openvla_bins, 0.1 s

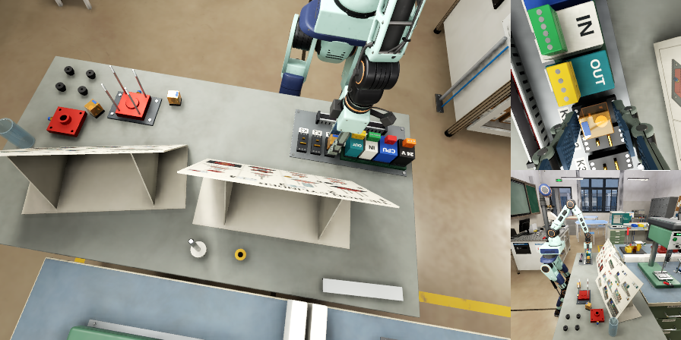R 228 -84 839, -4 39 92, -15 91 -39, 46. Base. Camera 778, 5 -39 -92

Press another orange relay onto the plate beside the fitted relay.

128 127 126 128 128 128 88 128 128 128
